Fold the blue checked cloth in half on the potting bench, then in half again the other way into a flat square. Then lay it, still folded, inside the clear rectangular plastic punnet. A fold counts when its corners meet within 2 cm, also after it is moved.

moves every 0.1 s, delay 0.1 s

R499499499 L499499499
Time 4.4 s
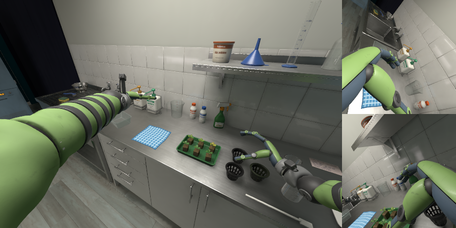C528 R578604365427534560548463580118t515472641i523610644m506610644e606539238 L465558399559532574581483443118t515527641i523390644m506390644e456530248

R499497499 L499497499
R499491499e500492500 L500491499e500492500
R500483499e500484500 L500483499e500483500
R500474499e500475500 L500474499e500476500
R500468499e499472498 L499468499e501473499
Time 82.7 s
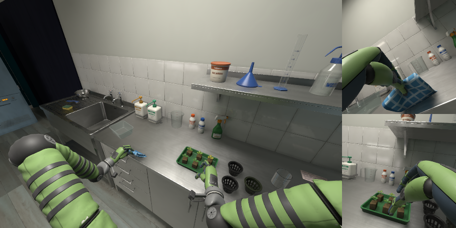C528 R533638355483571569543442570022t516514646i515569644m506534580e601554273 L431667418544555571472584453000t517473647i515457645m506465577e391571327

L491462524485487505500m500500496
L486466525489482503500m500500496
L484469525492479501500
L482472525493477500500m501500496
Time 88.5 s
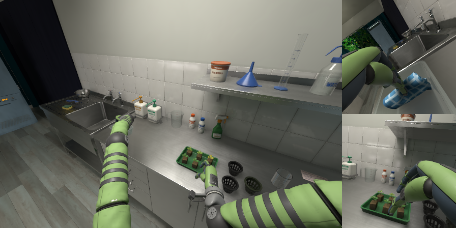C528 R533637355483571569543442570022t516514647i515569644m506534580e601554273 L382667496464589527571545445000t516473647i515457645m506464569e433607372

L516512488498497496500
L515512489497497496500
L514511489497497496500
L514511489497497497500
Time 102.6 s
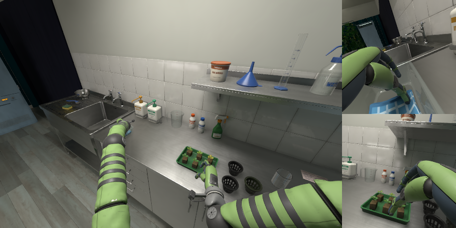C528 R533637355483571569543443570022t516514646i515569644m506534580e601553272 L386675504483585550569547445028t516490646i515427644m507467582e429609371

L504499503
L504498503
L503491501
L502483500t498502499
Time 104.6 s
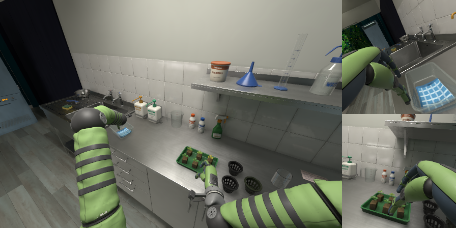C528 R533637355483571569543443570022t516514646i515569644m506534580e601554273 L390646468478590539569542442028t516491646i515427644m506467582e427560346

L503496491
L506493482
L511489470
L513487462
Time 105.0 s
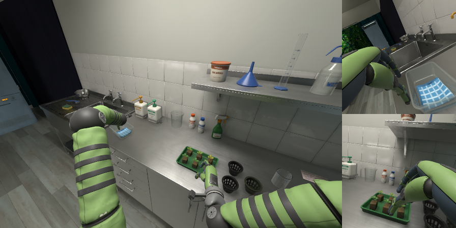C528 R533637355483571569543443570022t516514646i515569644m506534580e601553272 L391645465478590538570542442028t516491646i515427644m506467582e427558345

L515487458
L515487459
L513489465
L510491473
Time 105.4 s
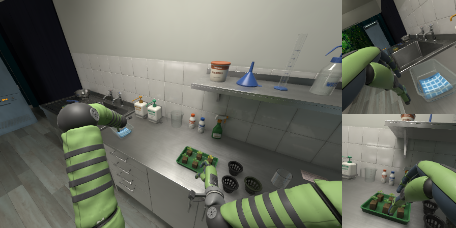C528 R533637355483571569543443570022t516514646i515569644m506534580e601554273 L395641453478589539570542442028t516491646i515427644m506467582e428550335

L506494484
L503497492
hold
hold
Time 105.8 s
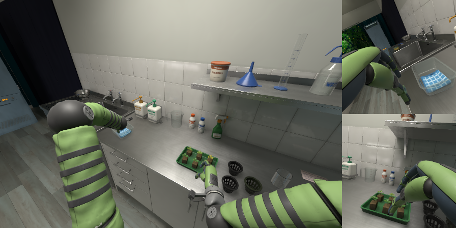C528 R533637355483571569543442570022t516514647i515569644m506534580e601554273 L397639447478590539570542442028t516491646i515427644m506467582e428546330

hold
hold
hold
hold
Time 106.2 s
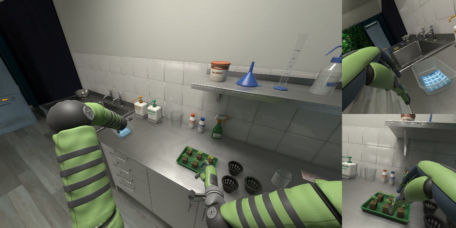C528 R533637355483571569543443570022t516514646i515569644m506534580e601554273 L398639446478590538570542442028t516491646i515427644m506467582e428546330

hold
hold
hold
hold
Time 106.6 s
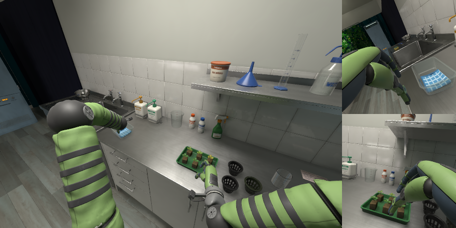C528 R533637355483571569543443570022t516514646i515569644m506534580e601554273 L398639447478590538570542442028t516491646i515427644m506467582e428546330

done
